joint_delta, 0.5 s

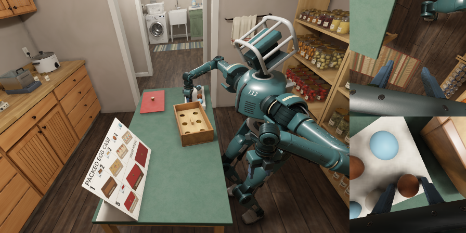R joints 100 103 -104 124 -95 87 -123, 288 -445 51, 1 -1 -100, 58 82 0, 56. L joints 117 93 -95 129 -77 108 -61, 290 381 179, 0 0 -100, -99 15 0, 60. Torso joints 374. Base. Camera 685 765 839, -17 -79 -58, -95 29 -10

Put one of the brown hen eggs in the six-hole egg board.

R499500500499501501499484 L500500500501500500501500 B500500500
